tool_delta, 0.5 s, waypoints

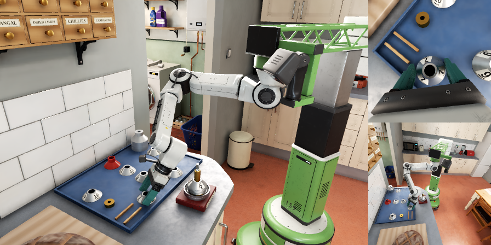R -146 663 813, -53 84 -15, -28 0 96, 73. Base. Camera 689, 0 40 92, 100 -1 0

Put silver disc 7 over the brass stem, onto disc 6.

R502484344484500525495 B500500500
